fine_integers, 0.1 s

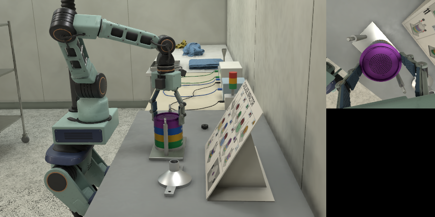R 362 -163 982, 1 0 -100, 88 -47 1, 106. Base. Camera 501 -1590 1442, -10 95 -28, 99 10 -4
36224,-16285,98179,26926,16083,51,10633,0,0,0

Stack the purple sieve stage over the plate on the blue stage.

36224,-16285,98178,26924,16081,52,12249,0,3,0
